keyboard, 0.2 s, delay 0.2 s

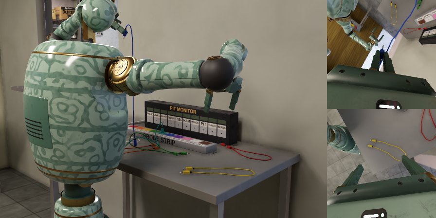R 203 228 1304, -16 96 25, 84 0 54, 110. L -169 -49 1576, 69 55 -48, 38 29 88, 11. Base. Camera 1311, 0 18 98, 100 0 0

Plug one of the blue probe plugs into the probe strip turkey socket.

L> d8 r32 w10 i4 q4 l2 x11
